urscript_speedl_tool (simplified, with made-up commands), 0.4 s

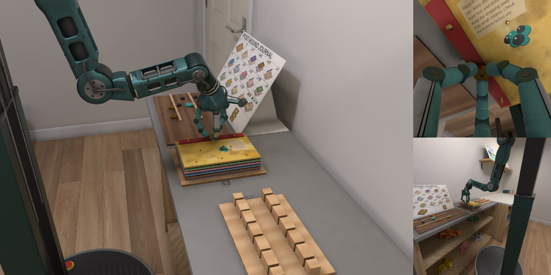R 17 556 1006, -1 100 -1, -72 -1 -69, 16, tips 0 -16 150, 13 8 151, -16 9 151. Base. Camera 630, 0 49 87, 100 0 0

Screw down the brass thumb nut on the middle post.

speedl(in_tool([0.000, -0.002, -0.002, 0.01, -0.01, 0.54]), a=5)
rq_move(222)
set_thumb([0.000, 0.000, 0.000])
set_index([0.000, 0.000, 0.000])
set_middle([0.000, 0.000, 0.000])
set_base([0.000, 0.000, 0.000])
